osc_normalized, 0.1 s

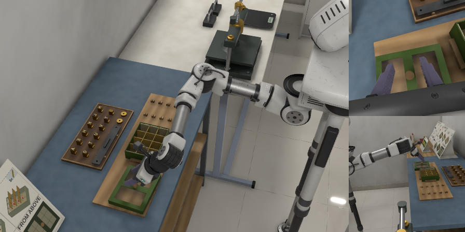R 713 426 82, 65 3 -76, 4 -100 0, 50. Camera 212 1261 1314, 27 -67 -70, -93 -38 0

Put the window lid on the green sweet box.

[-0.012, -0.002, 0.001, 0.002, -0.001, -0.012, 0.09]
